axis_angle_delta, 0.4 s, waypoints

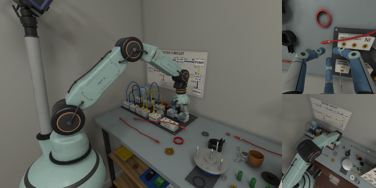R 548 -175 112, -3 -13 -99, 46 88 -13, 24, tips 0 -20 146, 17 10 146, -18 10 146. Base. Camera -154 -593 590, 62 69 -38, 73 -68 -5

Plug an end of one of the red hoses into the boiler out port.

position: -0.9 -0.8 -1.5; rotation: -0.99 -0.03 0.11 28.8; gripper: 2.4; thumb: 0.0 -0.1 0.0; index: 0.0 0.0 0.0; middle: 0.0 0.0 0.0
base: 0.0 0.0 0.0
